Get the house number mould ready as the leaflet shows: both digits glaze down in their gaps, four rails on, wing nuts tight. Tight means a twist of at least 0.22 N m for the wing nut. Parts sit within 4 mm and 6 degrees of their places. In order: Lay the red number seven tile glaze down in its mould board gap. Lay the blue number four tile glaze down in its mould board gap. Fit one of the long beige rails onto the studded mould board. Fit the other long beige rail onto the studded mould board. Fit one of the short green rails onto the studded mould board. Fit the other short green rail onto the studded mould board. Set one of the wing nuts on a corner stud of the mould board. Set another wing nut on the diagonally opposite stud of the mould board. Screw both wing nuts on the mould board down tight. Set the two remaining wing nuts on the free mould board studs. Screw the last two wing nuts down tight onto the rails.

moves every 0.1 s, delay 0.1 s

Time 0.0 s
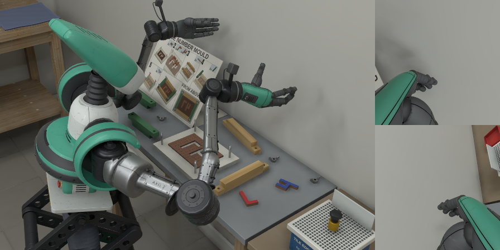C533 R564667566563486577574543447096t515488623i521606624m504606625r487607622l472604602e504705472 L519664670595483474469470410096t515512623i521394624m504394625r487393622l472396602e437744675

hold
B499498505
B495494519
B490488537
B486483552
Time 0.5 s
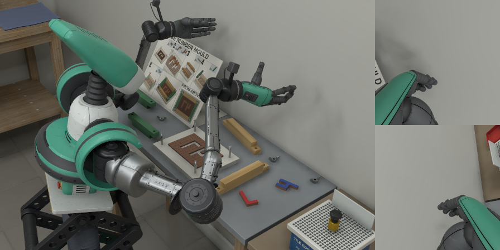C533 R563668572558486580576543452096t515488623i521606624m504606625r487607622l472604602e508705474 L513665674596483479475470408096t515512623i521394624m504394625r487393622l472396602e429744673

B485480561
R499499498 B484479564
B485480560
B488484550
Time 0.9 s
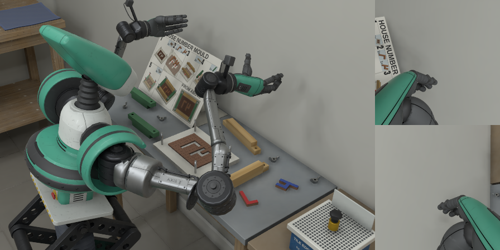C533 R555667588543486589584543466096t515488623i521606624m504606625r487607622l472604602e519705483 L486664679598483497492470405096t515512623i521394624m504394625r487393622l472396602e405744664

B492489535
B496495517
hold
hold
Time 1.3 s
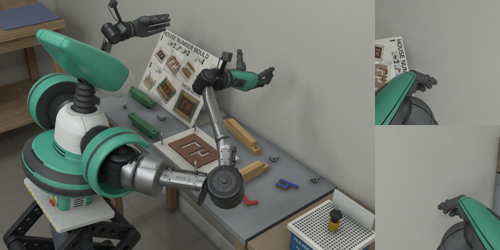C533 R552667594537486592586543472096t515488623i521606624m504606625r487607622l472604602e523705487 L477664681598483503498470405096t515512623i521394624m504394625r487393622l472396602e397744660

hold
hold
hold
hold
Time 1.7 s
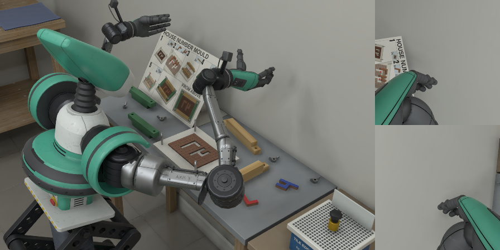C533 R552667594537486592586543472096t515488623i521606624m504606625r487607622l472604602e522705487 L477664681598483503498470405096t515512623i521394624m504394625r487393622l472396602e397744660

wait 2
Li499500500m500504500
Li498500500m500524497r500516501l500505502
Li496500500m501551480r500543492l502529507
Li495500500m502555456r502563465l506558491
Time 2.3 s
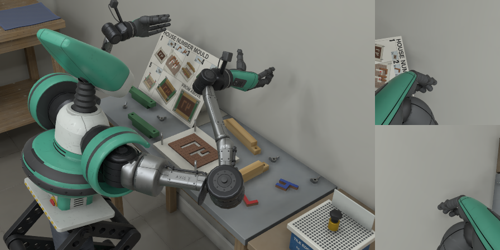C533 R552667594537486592586543472096t515488623i521606624m504606625r487607622l472604602e522705487 L477664681598483503498470405090t515512623i519394624m504420621r487412622l472405606e397744660

Lm502535456r503549448l507559464
Lm501513472r502523457l505534455
Lr501504479l501507467
Lm500501495l500499486
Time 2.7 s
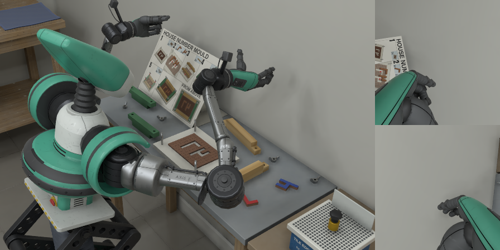C533 R552667595537486592586543472096t515488623i521606624m504606625r487607622l472604602e522705487 L477664681598483503498470405071t515512623i515396624m506456578r490460571l478461565e397744660

Lr500500498
Lr500499496l500501497
Ri501500500m501500500r500484501l500495502 Lr500500498
Ri502500500r500456492l502471507 Lr500500498l500500499
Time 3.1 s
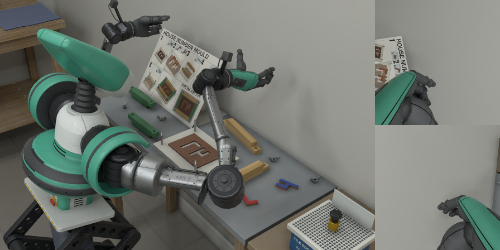C533 R552667595537486592586543472096t515488623i521606624m504606625r487604622l472603603e522705487 L477664681598483503498470405071t515512623i515396624m506456574r490460567l478461560e397744660

Rm502500500r502438465l506442491 Lr500500499
Ri502500500r503451448l507441464
Rr503477457l505466455
Rr501496479l501493467
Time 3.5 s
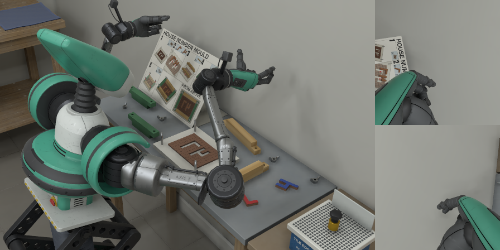C533 R552667595537486592586543472096t515488623i524605624m506606625r490540575l479538575e522705487 L477664681598483503498470405071t515512623i515396624m506456574r490460566l478461560e397744660

Rl500501486
Rr500501495l501500495
R499500500l500499497
R498502502501498502500r500500498
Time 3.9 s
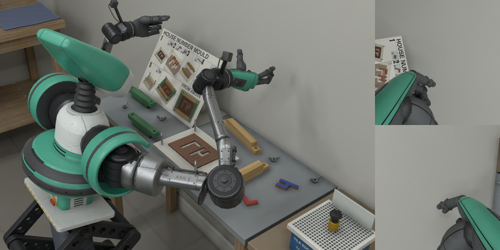C533 R552667595537486592586543472096t515488623i524605624m506606625r490540567l479539560e522705487 L477664681598483503498470405071t515512623i515396624m506456574r490460566l478461560e397744660

R495505506502495504500r500500499l500500499
R493508509503493507500
R489511511503490509500
R485513513505488512500
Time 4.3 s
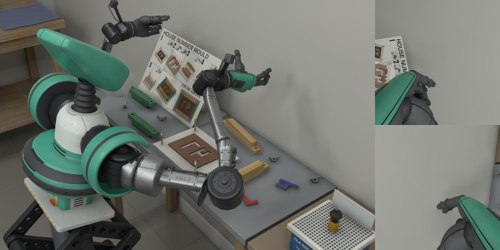C533 R548671598529486595584552483096t515488623i524605624m506606625r490540566l479539559e522707486 L477664681598483503498470405071t515512623i515396624m506456574r490460566l478461560e397744660

R481514514506486515500e498503495
R477514515508484518500
R473513514510482521500
R470511513512481524500
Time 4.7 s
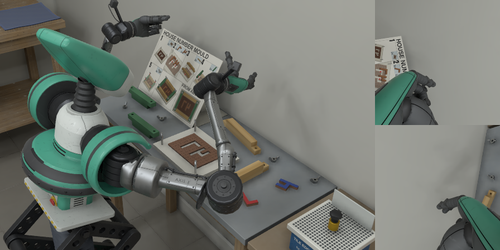C533 R538677605511479597568573508096t515488623i524605624m506606625r490540566l479539559e521709484 L477664681598483503498470405071t515512623i515396624m506456574r490460566l478461560e397744660

R467507512513481528500e498508494
R465502509515480531500e497508492
R466495504517481535500e496509491
R470488500518482538500e495508491
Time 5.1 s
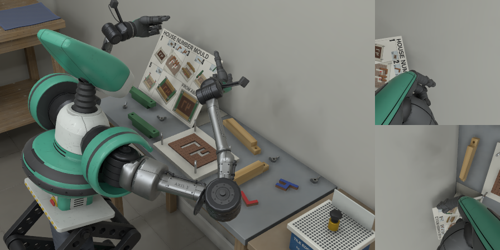C533 R523677609499459591523589541096t515488623i524605624m506606625r490540566l479539559e520713482 L477664681598483503498470405071t515512623i515396624m506456574r490460566l478461560e397744660

R475483496519483541500e495508491
R483478491520484544500e494509490
R493476488521487547500e494510490
R504474485521489550500e494509490
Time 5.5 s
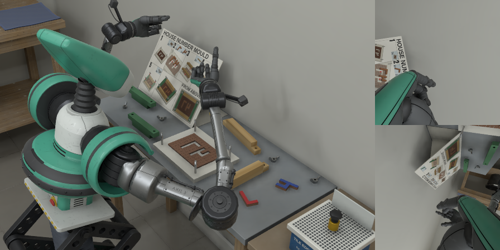C533 R516668605515436576458565563096t515488623i524605624m506606625r490540566l479539559e518717477 L477664681598483503498470405071t515512623i515396624m506456574r490460566l478461560e397744660

R516476482521491551500e493509490
R529481480521495553500e493509491
R539489478520498554500e493509491
R547501478519500555500
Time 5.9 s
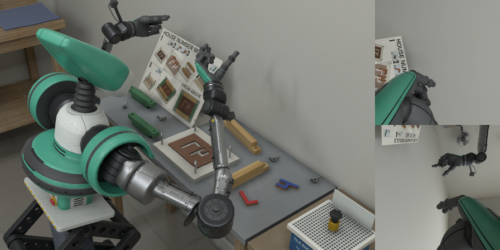C533 R529660596558445559427495568096t515488623i524605624m506606625r490540566l479539559e515720473 L477664681598483503498470405071t515512623i515396624m506456574r490460566l478461560e397744660

R551513477518503554500
R553526477516506554500e493506490
R550538477514508553500e493507492
R545550476512510552500e493505491
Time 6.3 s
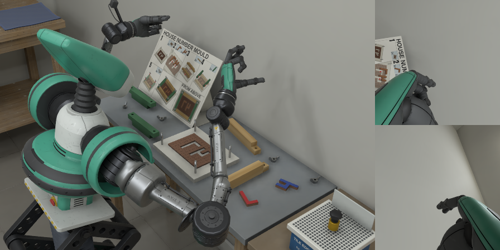C533 R553673585589493546463430561096t515488623i524605624m506606625r490540566l479539559e512722469 L477664681598483503498470405071t515512623i515396624m506456574r490460566l478461560e397744660

R537558476509512550500e493502491
R527564476506513548500e494502492
R517566475504514545500e494501493
R508567475501515543500e496501495
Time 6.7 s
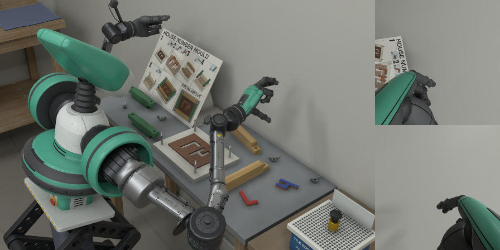C533 R565702574579551533530420553096t515488623i524605624m506606625r490540566l479539559e509723465 L477664681598483503498470405071t515512623i515396624m506456574r490460566l478461560e397744660

R499563475499515539500e496500494
R490560475497514536500e496500495
R485553475496513532500e496500495
R482546476495512529500e497500496
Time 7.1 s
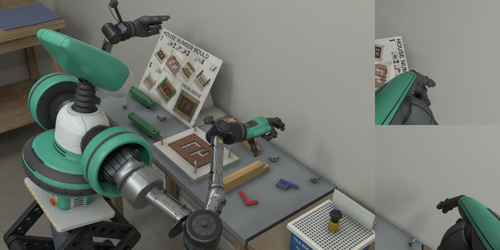C533 R561729563546587518576451543096t515488623i524605624m506606625r490540566l479539559e506722462 L477664681598483503498470405071t515512623i515396624m506456574r490460566l478461560e397744660

R480539478494510525500e497500497
R479532481494509522500
R481525483495508518500
R483520486495506514500
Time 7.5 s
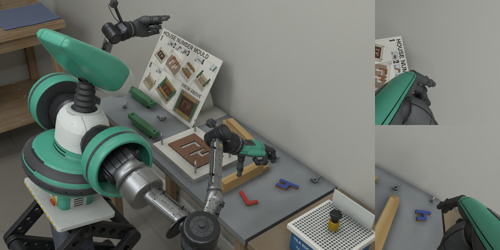C533 R551744554517598507592482533096t515488623i524605624m506606625r490540566l479539559e505722460 L477664681598483503498470405071t515512623i515396624m506456574r490460566l478461560e397744660

R487514489495504511500
R491509492497503508500
R495504496
R498501498499501501500
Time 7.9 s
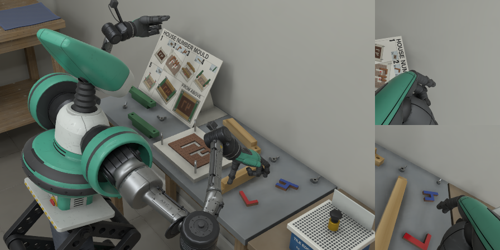C533 R546749551505600502595494529096t515488623i524605624m506606625r490540566l479539559e505721460 L477664681598483503498470405071t515512623i515396624m506456574r490460566l478461560e397744660

hold
hold
Ri500498501 L500500499501501501500i500501500
R500502500t500506501i500491501m500494500 L501505495503505504500t500494501i500506501
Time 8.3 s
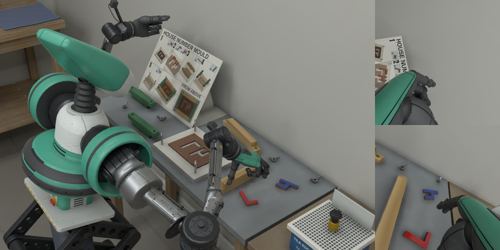C533 R546749551505600501596495529096t515488623i524605624m506606625r490540566l479539559e505722460 L477664681599483503498470405071t515512623i515397625m506456574r490460566l478461560e397744660

R500504500t500511501i500486501m500488500 L502510491506510508500t500489502i500511501
R500505500t500511501i500488500m500488500 L503512488507513509500t500488501i500509500
R500505500t500513500i500490499m500488500 L503514487507513509500t500487500
R499505500t500513500i500489500m500488500 L504515486508514508500t500490500i500507499
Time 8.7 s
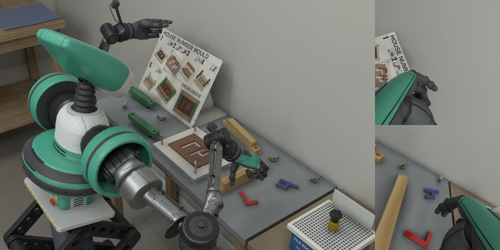C533 R546751551505600501596495529076t515500624i524590625m506593625r490540566l479539559e505722460 L479670675599496485485478404051t515499625i515410626m506456574r490460566l478461560e392745660

R499505500t500513500i500488500m500488500 L505516486508514508500t500489500i500509500
R500505500t500513500i500487500m500488500 L505517486508514507500t500495500i500504500
R500505500t500511500i500488500m500488500 L504518484508515506500t501481499i501517499m500500497r500500498l501500498
R500505500t500510500i500489500m500488500 L505519483508516505500t500499500i500502500m500501500r500499500l501500500
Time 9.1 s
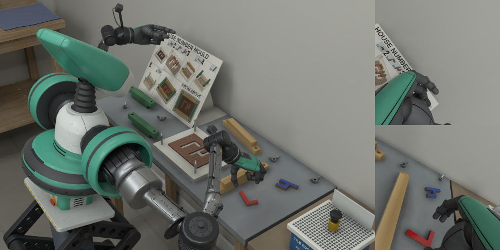C533 R546754551505600501596495529045t515516624i524574625m506578625r490540566l479539559e504722459 L480678668593509465466488407035t515488625i516419626m506456574r490460566l479461559e388747658

R500505500t500509500i500495500m500489500 L505520483508516503500t500492499i500508499m500501500
R500505500t500504500i500496500m500495500 L506522482508515502500t499506500i499494500r500500501l500500501
R500505500t500503500m500497500 L506523481508515501500m500500501
R500505500t500499500i500499500 L506524479508516500500
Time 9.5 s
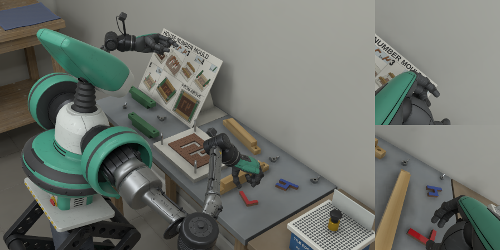C533 R546756551505600501596495529029t515524624i524568625m506568625r490540566l479539559e504722459 L483688659582518446445497416032t515485624i515421626m506457574r490460566l479461559e385752655

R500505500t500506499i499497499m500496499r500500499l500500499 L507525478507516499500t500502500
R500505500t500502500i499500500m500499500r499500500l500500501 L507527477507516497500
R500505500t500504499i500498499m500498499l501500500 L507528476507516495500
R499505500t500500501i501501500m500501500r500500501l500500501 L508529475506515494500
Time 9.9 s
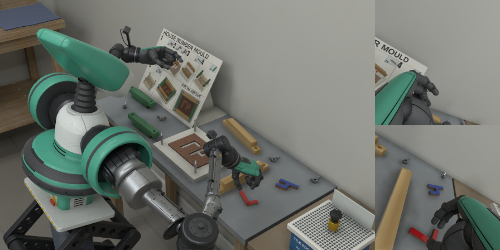C533 R546758551505600501596495529024t515527624i523566625m506566625r490540566l479539560e504722459 L485700648568521430427508432034t515487624i515419626m506457575r490460566l479461559e384759648

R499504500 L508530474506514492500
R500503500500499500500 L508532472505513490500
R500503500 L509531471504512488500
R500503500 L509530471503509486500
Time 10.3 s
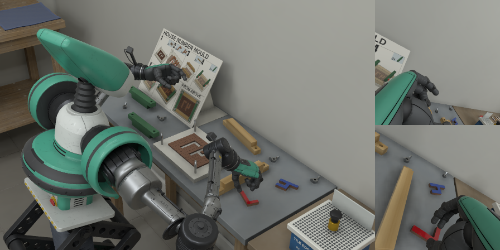C533 R546760551505600501595495530025t515527625i524567625m506567625r490540566l478539560e503722459 L488713636555518419417524449034t515487624i515419626m506457575r490460566l479461559e384768636

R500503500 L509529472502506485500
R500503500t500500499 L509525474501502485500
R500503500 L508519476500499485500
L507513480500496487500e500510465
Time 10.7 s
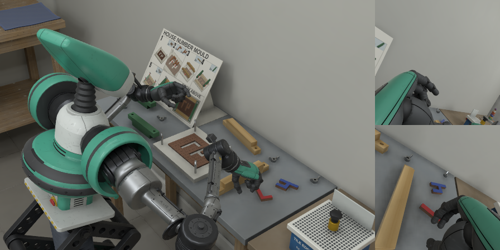C533 R546761551505600501595495530025t515527624i524567625m506567625r490540566l478539560e503723459 L492723625555506416423543453034t515487624i515419626m506457575r490460566l479461559e385776618

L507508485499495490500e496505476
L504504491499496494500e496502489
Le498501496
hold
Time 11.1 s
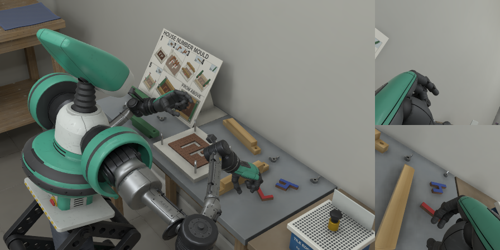C533 R546762551505600501595495530025t515527624i524567625m506567625r490540566l478539560e503723459 L494725621560499420431550448034t515487624i515419626m506457575r490460566l479461559e383777611

hold
R510500504501502500500
R520500509501503500500
R525500512500503500500
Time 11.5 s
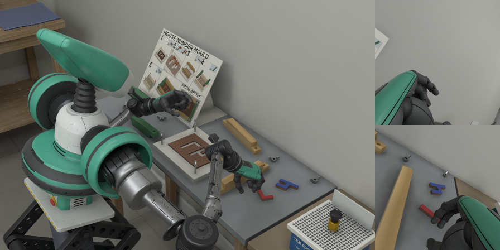C533 R550761553505600502596495528025t515527624i524567625m506567625r490540566l478539560e504728462 L494725621559499420431550448034t515487624i515419626m506457575r490460566l479461559e383777611

R525500512499503500500
R521499510500503500500
R515499508500503500500
R509499504
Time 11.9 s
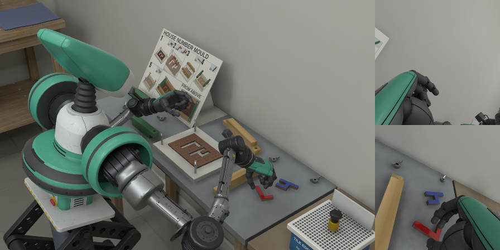C533 R559761557504600501597496523025t515527624i524567625m506567625r490540566l478539560e508735471 L494725621559499420431550448034t515487624i515419626m506457575r490460566l479461559e383777611

hold
hold
hold
R499507499
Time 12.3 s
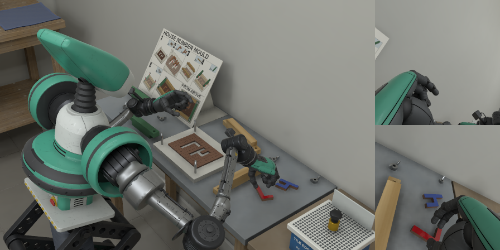C533 R560761557505600501597495523025t515527624i524567625m506567625r490540566l478539560e508735472 L494725621559499420431550448034t515487624i515419626m506457575r490460566l479461559e383777611

R499514499
R499516500500501499500
R500515500
R500512500
